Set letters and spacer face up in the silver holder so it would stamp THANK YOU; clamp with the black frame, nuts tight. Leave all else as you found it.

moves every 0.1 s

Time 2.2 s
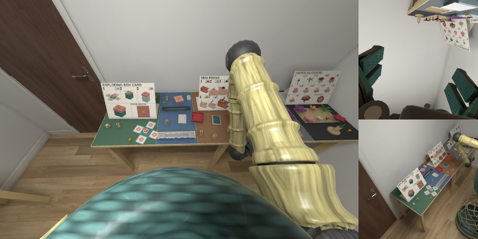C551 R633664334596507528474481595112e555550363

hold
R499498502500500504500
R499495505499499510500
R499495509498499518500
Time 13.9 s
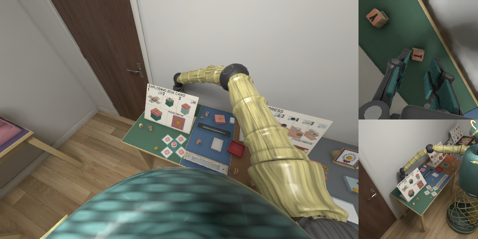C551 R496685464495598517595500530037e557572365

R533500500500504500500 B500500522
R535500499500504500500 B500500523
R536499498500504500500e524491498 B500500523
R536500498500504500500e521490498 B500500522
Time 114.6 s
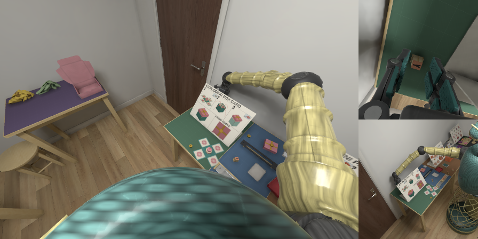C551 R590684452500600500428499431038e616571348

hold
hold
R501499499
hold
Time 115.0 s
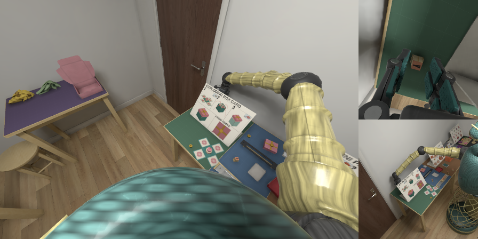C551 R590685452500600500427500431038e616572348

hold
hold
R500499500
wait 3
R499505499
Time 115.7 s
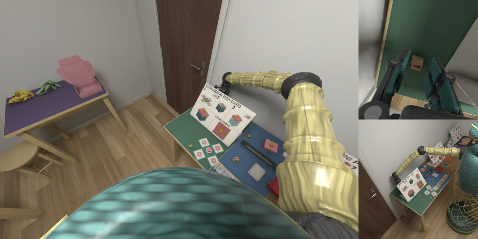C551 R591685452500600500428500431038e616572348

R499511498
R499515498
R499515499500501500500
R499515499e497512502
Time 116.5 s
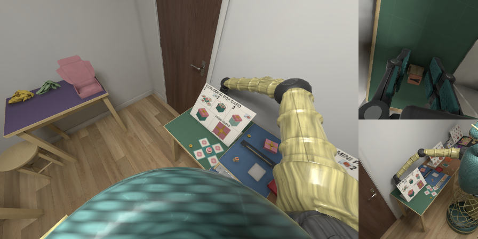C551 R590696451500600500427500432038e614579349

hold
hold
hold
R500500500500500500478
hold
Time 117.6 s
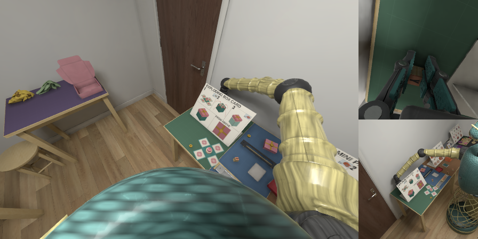C551 R590696451500600500427500432021e614579349

hold
R500499500
hold
R500498500
R499492500
R499485499
R499475499501498499500
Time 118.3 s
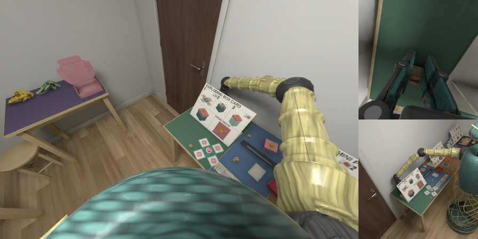C551 R590693451500600500427500432021e615576348

R499466500502495499500e511478494
R497454500504492499500e515471492
R495447500506490499500e518463487
R491440500509486497500e519458484
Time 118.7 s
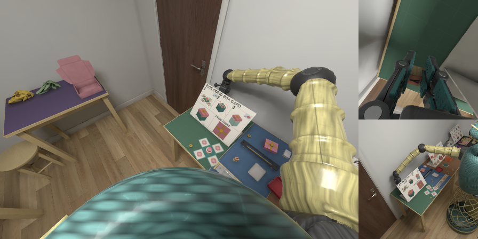C551 R589674451501600507435506424021e621563344

R488436499512482496500e519455482
R485436498514479494500e518455479
R482437496515477492500e516457478
R479440493514474489500e513459478
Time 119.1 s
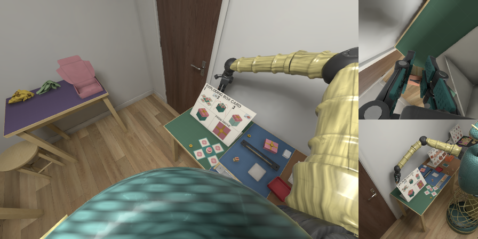C551 R583646451505596529463528412021e629543335

R475441490513473487500e510461479
R471445484511472487500e507464480
R467451477506472488500e505468481
R463460468500473489500e503473484
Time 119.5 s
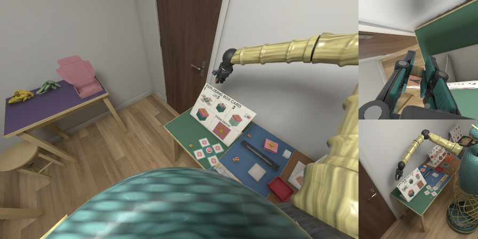C551 R571623444507588546508546412021e633527326

R460469461495474491500e501478488
R458481456491474493500e499484492
R457491453489475495500e497489496
R455500453490475495500e496493500
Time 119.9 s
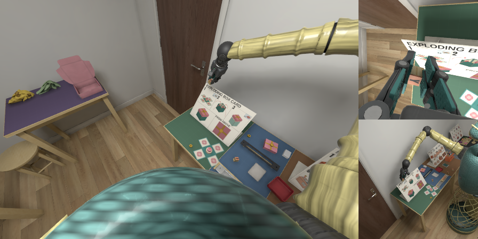C551 R553613425500592539547535419021e632519322

R454504454493475495500e493495504
R454510456496476495500e490496506
R456513460499476494500e487496509
R462515466500478494500e486497510
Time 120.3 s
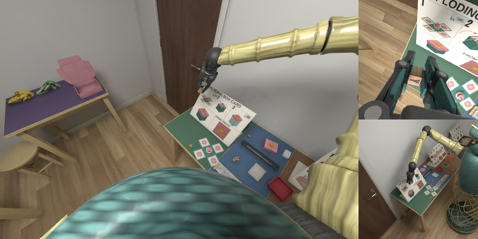C551 R534616407496594534576525440021e628517324

R469515474501481495500e487498510
R479514483502485496500e490501508
R488511490502489497500
R495507495501494498500
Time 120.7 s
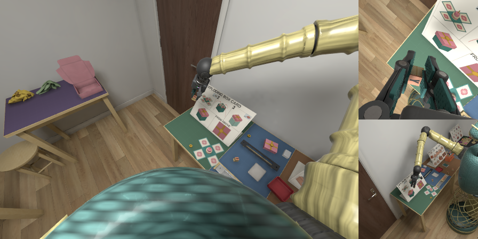C551 R524622399494593535590520461021e624516328

hold
hold
hold
B500500498
B500500491
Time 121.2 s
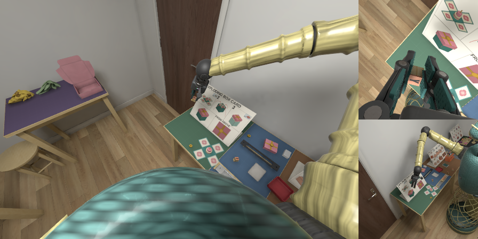C551 R524623398494593535590520462021e623516328

B500500479
B500500468
R502499499 B500500458
B500500449
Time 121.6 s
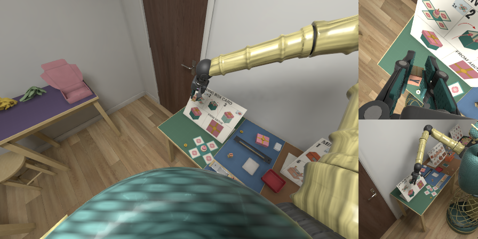C551 R524623398494593535590520462021e623516328

B500500441
B500500434
R501499499 B500500429
B500500425
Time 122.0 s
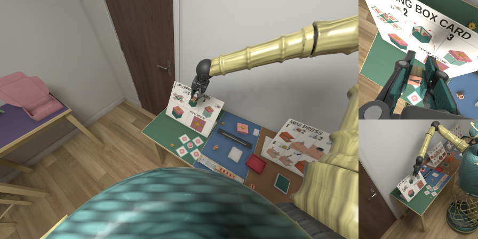C551 R524623398494593535590520462021e624516328

B500500422
B500500420
B500500422
B500500425
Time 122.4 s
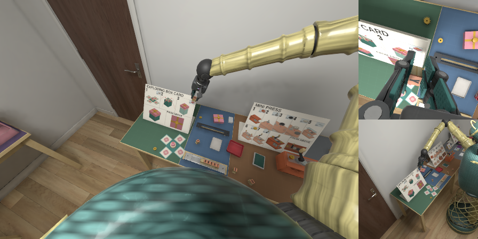C551 R524623398494593535590520462021e624516328

R499500500 B500500427
B500500433
B500500440
R498500500 B500500448
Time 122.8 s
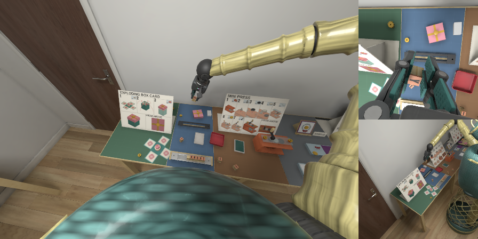C551 R524623398494593535590520462021e624517328

B500500457
B500500466
B500500477
R498500500 B500500489
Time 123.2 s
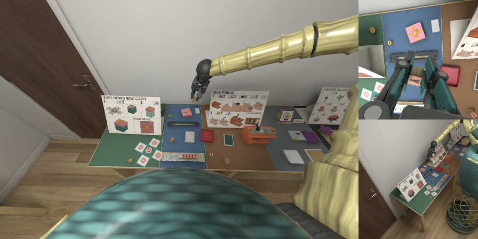C551 R524623398494593535590520462021e623516328

R497500501
hold
hold
hold
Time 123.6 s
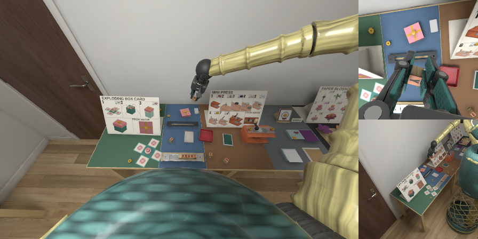C551 R523623398494593535590520462021e623516328

hold
hold
R499500499500499500500
R497499496500495498500
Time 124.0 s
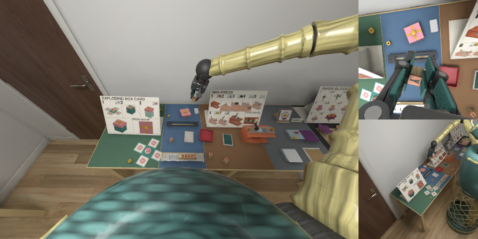C551 R523623398494593535591520463021e623516328

R494500491500489496500
R488508481500481493500
R482518472501474491500e489501508
R477528463501467489500e485504513
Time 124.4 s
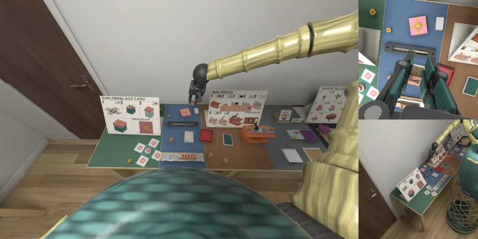C551 R518626391494594534599511489021e620515330

R474535457501463489500e479505517
R473538455501461490500e475506519
R473539454501460490500e472507520
R473538455500459491500e469508521
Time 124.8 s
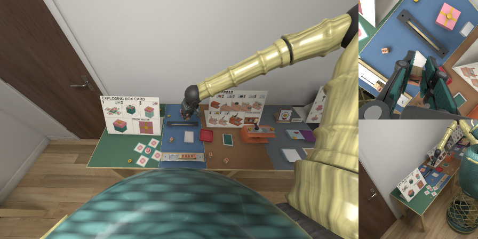C551 R507643372490594532589494546021e609518338

R474538454497459492500e465508521
R474539453494461492500e460511523
R476540452492464492500
R476541452488468492500
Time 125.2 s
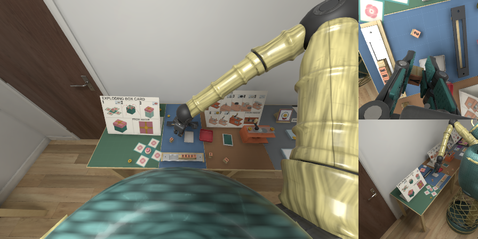C551 R495660351487598517547490588021e591522348

R478541452484472492500e445519522
R481539457482477493500e453528520
R485536464483481494500e462535518
R490532476487486496500e476535515
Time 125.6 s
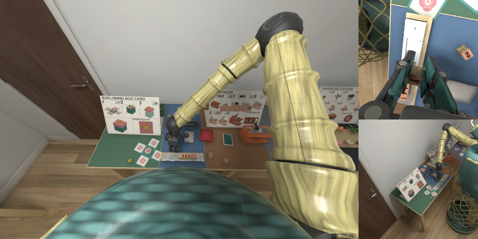C551 R487677333497599490512511599021e570533358

R494528487492490498500e487531511
R498521495e492522506
R500515498e495513503
R500508499500500500500e498507502
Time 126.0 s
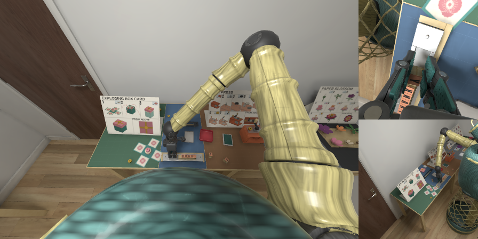C551 R485687329500598482503518598021e566543361

R500502500
hold
hold
hold
R502501500
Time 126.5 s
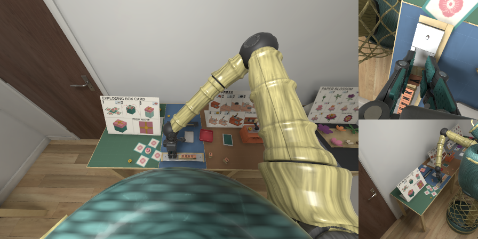C551 R485688329500598482503518598021e566544361

R504503500500499499500
R504504499
R504504499500500499500
R503504499
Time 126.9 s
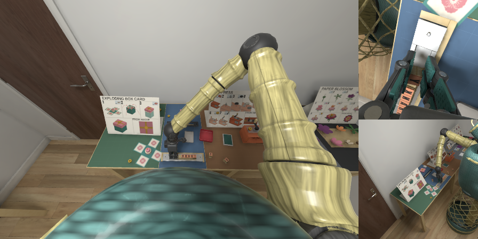C551 R487690329501598482502518598021e566544361

R501504500
R499503501501500500500
R499502501502500500500
R500501499505500500500
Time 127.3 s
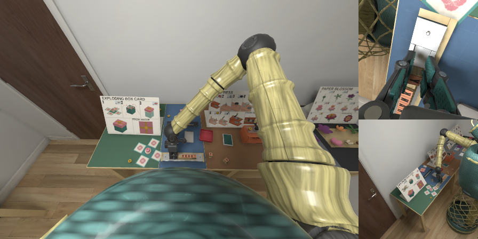C551 R487691329501599484502516599021e564545362

R500501498508500500500e486494499
R500501497510500499500
R500501497510500499500
R501502498507500500500
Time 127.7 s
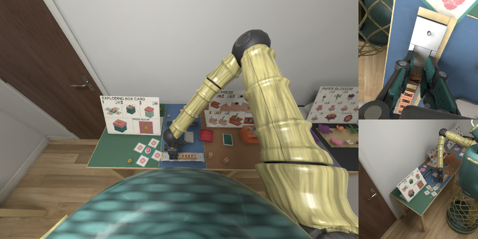C551 R488691328502600497503503600021e558542362

R501503499
R501503499
R501502499
R500501499
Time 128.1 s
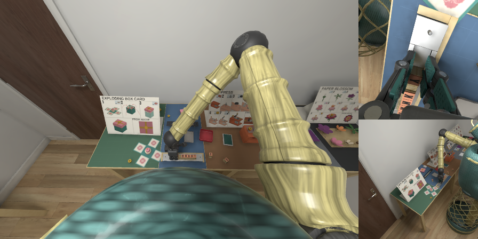C551 R488693328502600499503501600021e557543362

hold
hold
R500501500500500500510
R500501500500500500509
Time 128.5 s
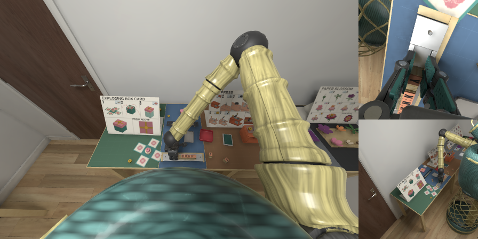C551 R488693328502600500503500600021e557543362

hold
hold
R500497500
R500491500
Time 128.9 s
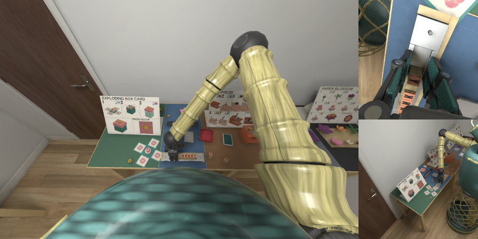C551 R488692328502600500503500600030e557543362

R501485500500499500500
R504479501500496501500e510480494
R513475505500493502500e520474491
R527475510501487503500e533469487
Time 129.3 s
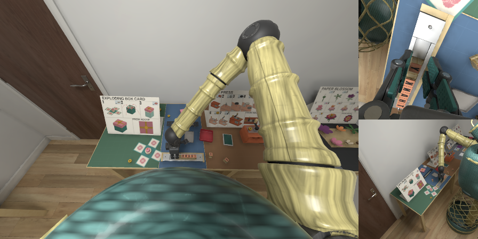C551 R491684329500600500497500600030e562534359

R540478515502483503500e544467484
R552481517501482504500
R558485519500484504505
R560491520498490502500
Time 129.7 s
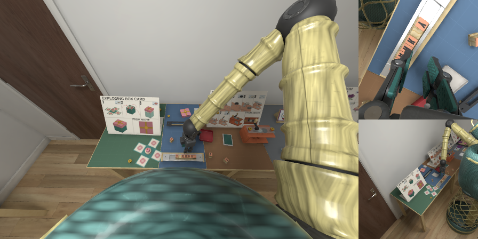C551 R512676336494600501472497596033e584520350

R561498516496497500505e541480477
R561504508494503499500e541491480
R562508497493504499500e541497481
R561508484494499500500e543499479
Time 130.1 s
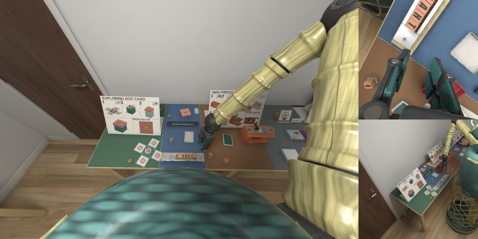C551 R539677339493600493471505596038e603514340

R557508473497491502500e544501476
R552506468499485503500e542500474
R547506467500483504500e537499475
R539506471501483504500
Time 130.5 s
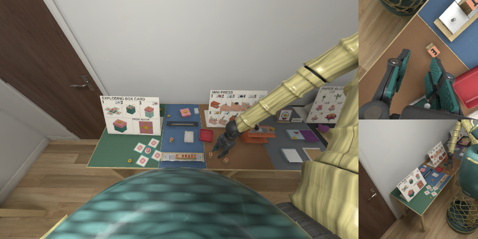C551 R562680326489599489454505588038e622515328

R529507478502485503500
R519508485501489502500
R510507491501493501500
R504503496
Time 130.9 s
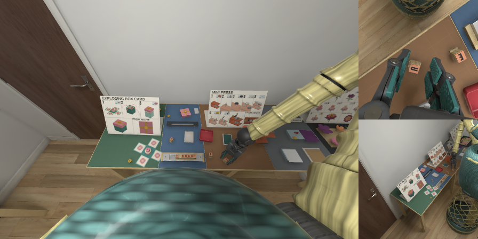C551 R572683319486599490439500579038e629516323

hold
R500500500499500500500
hold
R499500501500500500500
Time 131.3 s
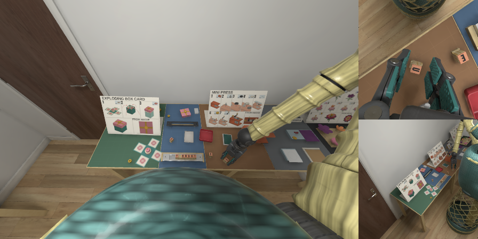C551 R572683319486598489438500579038e628516324

hold
hold
hold
R502494505501504498500
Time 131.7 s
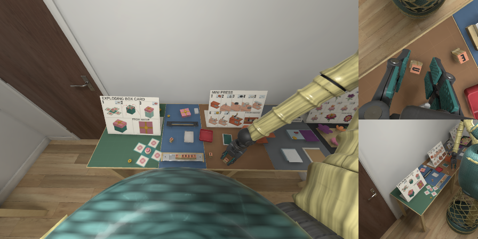C551 R572683319486598489438500579038e629516323

R508488510501509497500
R516484518502514495500
R523483527503518493500
R530480536504523492500e505479478
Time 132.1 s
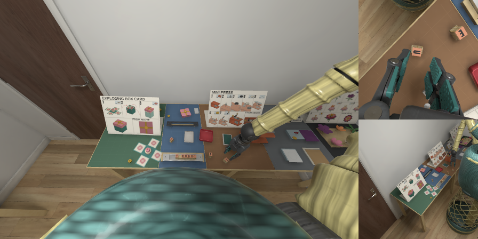C551 R579677327492600495455501590038e630509317

R537477542505527492500e507479475
R541475542507528492500e507480475
R543474542508529491500e507483476
R545472538510530491500e510485474
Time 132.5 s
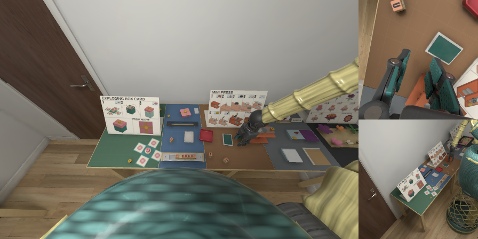C551 R597666344504600505496495600038e633500306

R546470530512530491500e513485469
R548466513514528492500e521486455
R547464496515525494500e518482448
R548466491513522498500e508476452
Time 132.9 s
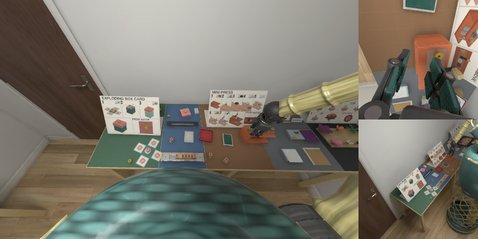C551 R617652351519596519536475590038e640493287

R549471496511520501500e507481455
R545479504508519503500e510492463
R539488510506517505500e502494483
R528498510505513504500e494495502
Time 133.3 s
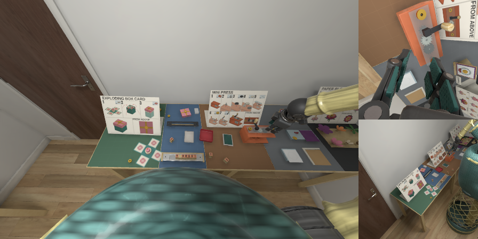C551 R637643352520594527561467572038e642487273

R516504507504510502500e500502504
R506503503502506501500e505506500
hold
R499499499
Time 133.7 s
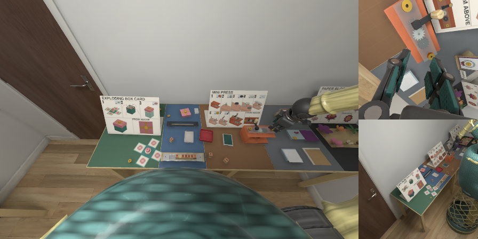C551 R642644353521594528568466564038e643488273

hold
hold
R499500500
R499497502500499500500
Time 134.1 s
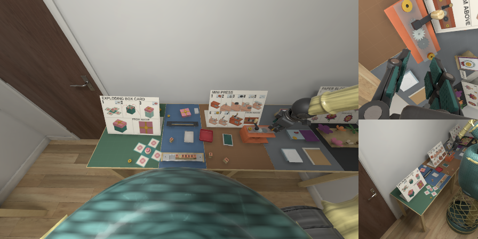C551 R642644353521594528568466565038e643488273

R498492508500498499500
R496490518500496498500
R494492532499493497500
R495495545499492497500e480500536
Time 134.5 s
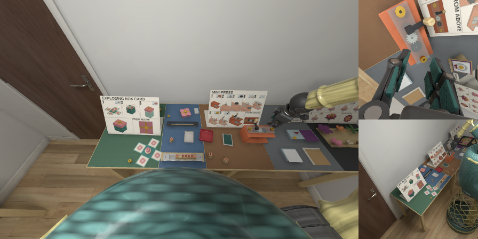C551 R640640361521593529563464569038e637485280

R496495557498492498500e486507536
R497493562499493499500e496514530
R495488562501494500500e504518521
R494487557502495501500e507519516
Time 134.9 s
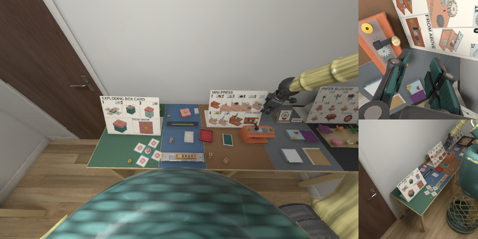C551 R639638387520594529555465576038e634491293

R493488549503496501500e505516514
R493494537504497500500e502513513
R495501523503497500500e500509511
R498504512e499506508
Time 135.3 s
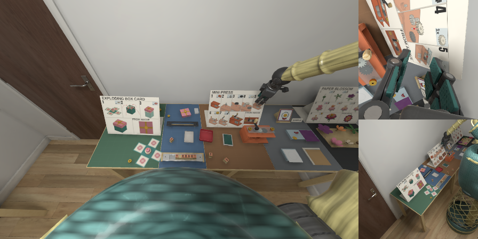C551 R637636404518593533551463578038e636497299

R499502504502499500500e499502503
hold
R499499499
hold
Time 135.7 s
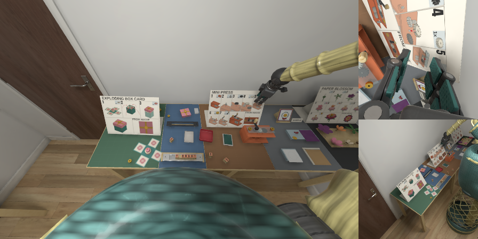C551 R636636405517592534550462577038e635498300

B500500496
B500500483
B500500465
R502499497 B500500451
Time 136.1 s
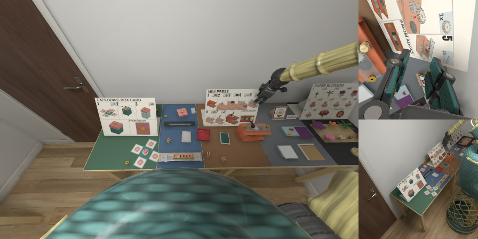C551 R636636405518592534550462578038e636497300

R503499497 B500500442
B500500442
B500500450
B500500463
